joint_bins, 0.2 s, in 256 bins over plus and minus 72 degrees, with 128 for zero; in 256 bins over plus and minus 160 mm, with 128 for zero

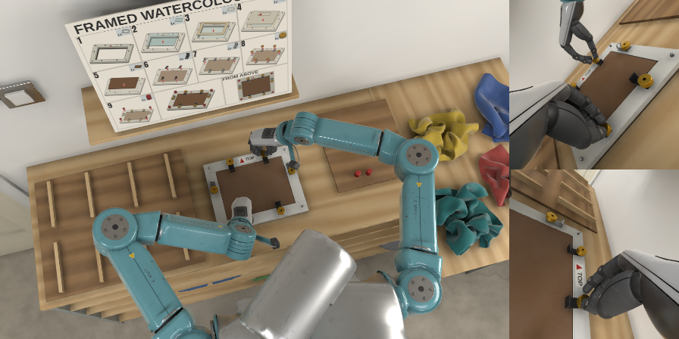R joints 103 28 -98 86 89 -45 2, 592 -40 866, 1 -1 -100, 54 84 0, 6, tips 15 36 125, 24 57 126, 6 56 125. L joints 111 27 -108 139 48 -85 108, 409 61 865, 1 0 -100, -99 17 -1, 1, tips 16 -39 124, 24 -56 125, 6 -54 123. Torso joints 204. Base. Camera 65 119 2159, 35 -9 -93, -25 -97 0

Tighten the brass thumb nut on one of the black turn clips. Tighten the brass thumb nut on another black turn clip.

134 126 120 138 102 124 180 13 128 129 129 128 128 128 128 128 128 131 139 124 128 126 152 99 0 128 129 128 128 128 128 128 128 128 128 128 128 128
